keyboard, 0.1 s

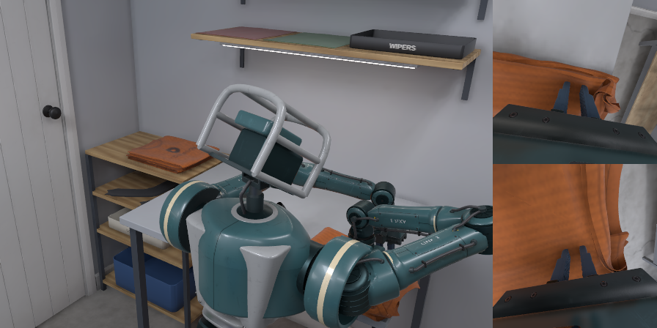R 324 776 1036, 9 99 -9, 77 -13 -63, 20. L 424 775 1167, 16 99 -2, 76 -13 -63, 20. Base. Camera 1601, 1 38 92, 100 -2 0

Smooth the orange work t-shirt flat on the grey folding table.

R> d1 s1 z8 L> d1 s1 z8
